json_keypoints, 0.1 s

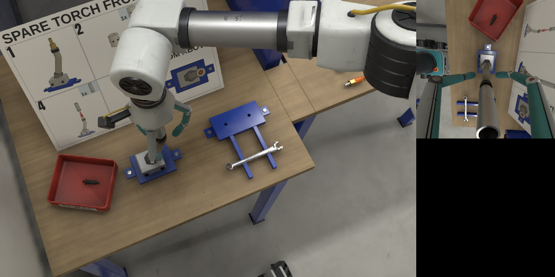R 524 91 127, -1 0 -100, 92 -40 -1, 54, tips 0 -33 199, 29 17 199, -29 17 199. Camera 183 125 980, 34 -14 -93, -35 -94 1
{"arm": {"points": [525.4, 91.8, 247.4, 490.6, 106.0, 127.6, 558.1, 76.9, 127.1], "thumb": [0.0, -33.1, 199.4], "index": [28.6, 16.8, 199.3], "middle": [-28.6, 17.0, 199.3]}}

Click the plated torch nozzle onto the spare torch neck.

{"arm": {"points": [524.8, 91.5, 219.4, 491.9, 107.6, 99.3, 557.4, 74.3, 99.4], "thumb": [0.0, -33.1, 199.3], "index": [28.7, 16.9, 199.2], "middle": [-28.8, 16.9, 199.2]}}
